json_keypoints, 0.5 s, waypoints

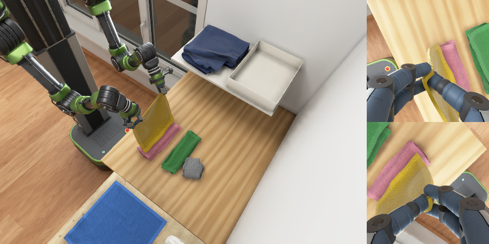R 573 -58 278, 0 -1 -100, -63 -77 1, 0, tips 0 -4 144, 12 4 147, -12 1 145. L 546 182 280, 10 19 -98, 91 -41 1, 0, tips 0 6 146, 12 -5 146, -12 -6 147. Base. Camera 1077 -370 1241, -30 43 -85, 77 64 5
{"right": {"points": [573.2, -56.5, 398.3, 579.6, -50.2, 278.3, 567.0, -65.7, 278.4], "thumb": [0.0, -3.7, 143.7], "index": [11.5, 3.7, 147.5], "middle": [-11.5, 1.3, 144.7]}, "left": {"points": [534.0, 159.7, 397.4, 555.0, 178.3, 280.3, 536.8, 186.6, 280.1], "thumb": [0.0, 5.6, 145.7], "index": [11.5, -4.6, 146.4], "middle": [-11.5, -5.9, 146.7]}, "base": [0.0, 0.0, 0.000]}

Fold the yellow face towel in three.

{"right": {"points": [568.7, -56.7, 398.9, 574.7, -50.5, 278.8, 562.0, -65.9, 279.0], "thumb": [0.0, 23.0, 125.8], "index": [11.5, -22.4, 131.7], "middle": [-11.5, -19.2, 133.0]}, "left": {"points": [530.0, 159.4, 396.7, 550.8, 178.0, 279.5, 532.4, 186.3, 279.3], "thumb": [0.0, -25.6, 124.9], "index": [11.5, 19.2, 132.4], "middle": [-11.5, 19.2, 132.5]}, "base": [-0.1, 0.1, 0.000]}
